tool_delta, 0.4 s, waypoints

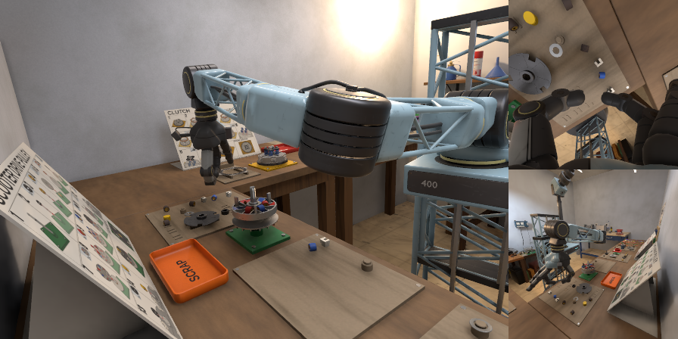R -139 245 848, -2 99 10, 8 -10 99, 26, tips 0 -26 158, 30 125 157, 0 23 160, -30 125 156. Base. Camera 321, -2 26 97, 100 9 0

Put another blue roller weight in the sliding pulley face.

R514523551500497503501t500499500i500500500m500501501r500500501 B500500500
